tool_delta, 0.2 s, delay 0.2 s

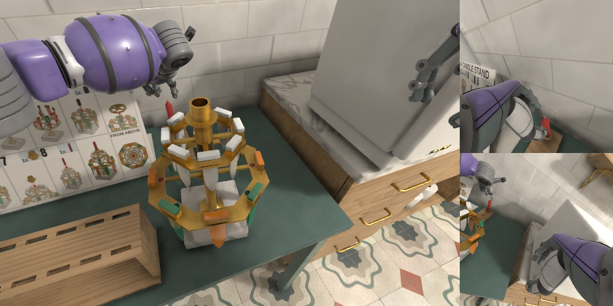R 269 143 231, 0 100 0, -10 0 99, 41, tips 15 19 124, 23 75 125, 7 75 126, -10 40 66. L -191 312 564, 10 91 39, 95 3 -31, 39, tips 15 -20 125, 23 -74 126, 6 -74 125, -10 -40 67. Base. Camera 1217, 0 71 70, 100 0 0

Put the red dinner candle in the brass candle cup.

R500500500t500499500i500500500m500500500r500500500 L503488527504502485500t500500500i500501500m500500500r500500500 B500500500
